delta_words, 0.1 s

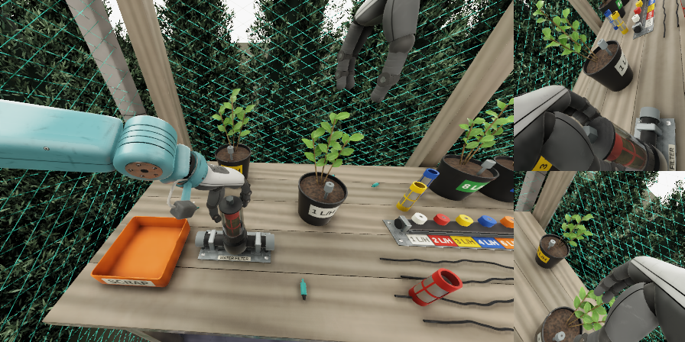R 156 55 282, 0 100 0, -21 0 98, 58, tips 15 11 125, 21 83 126, 4 84 125. L -60 315 262, 0 100 0, -74 0 -67, 56, tips 15 -11 125, 21 -81 126, 4 -82 126. Base. Camera 482, 0 61 79, 100 0 0

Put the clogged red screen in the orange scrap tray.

R right 0 open 1t500500500i500500500m500500500 L down 1 away 1 cw 18 close 1t500500500i500501500m500500500 B500500500
